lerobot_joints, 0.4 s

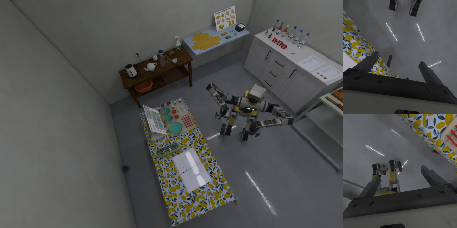R joints -7 128 33 121 -46 87 -136, 307 -260 322, 0 0 -100, 0 -100 0, 110. L joints 130 11 -103 73 -51 98 -120, 432 24 373, 0 0 -100, 0 100 0, 110. Torso joints 336. Base. Camera 1138 -267 1770, -42 -32 -85, -38 91 -16
{"right_j1.pos": -7.1, "right_j2.pos": 128.1, "right_j3.pos": 32.7, "right_j4.pos": 121.4, "right_j5.pos": -46.4, "right_j6.pos": 87.4, "right_j7.pos": -136.0, "right_grip.pos": 100, "left_j1.pos": 130.4, "left_j2.pos": 11.4, "left_j3.pos": -103.0, "left_j4.pos": 73.4, "left_j5.pos": -51.0, "left_j6.pos": 97.7, "left_j7.pos": -119.8, "left_grip.pos": 100, "t1.pos": 335.9, "forward.pos": 0.0, "left.pos": 0.0, "turn_left.pos": 0.0}

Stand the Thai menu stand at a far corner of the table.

{"right_j1.pos": -7.3, "right_j2.pos": 127.9, "right_j3.pos": 32.6, "right_j4.pos": 121.2, "right_j5.pos": -46.6, "right_j6.pos": 87.4, "right_j7.pos": -136.2, "right_grip.pos": 100, "left_j1.pos": 130.2, "left_j2.pos": 11.0, "left_j3.pos": -103.1, "left_j4.pos": 72.9, "left_j5.pos": -51.1, "left_j6.pos": 97.8, "left_j7.pos": -120.0, "left_grip.pos": 100, "t1.pos": 335.9, "forward.pos": 24.7, "left.pos": 0.0, "turn_left.pos": 1.2}
